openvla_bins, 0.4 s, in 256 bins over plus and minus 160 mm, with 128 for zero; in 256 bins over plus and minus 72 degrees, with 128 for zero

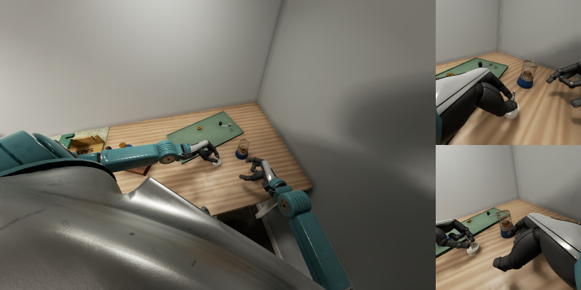R 114 99 603, -73 8 68, 42 -73 54, 41, tips 15 9 125, 15 87 126, 6 44 74. L -8 60 654, 69 60 40, -34 76 -55, 0, tips 15 -35 124, 16 -56 125, 6 -45 63. Base. Head 30 54. Camera 606, 0 -59 -81

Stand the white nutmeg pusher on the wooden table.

84 105 149 129 123 123 105 128 126 128 128 121 127 129 128 128 126 127 127 128 128 128 9 129 130 128 128 126 128 128 128 128 128 128 128 128 128
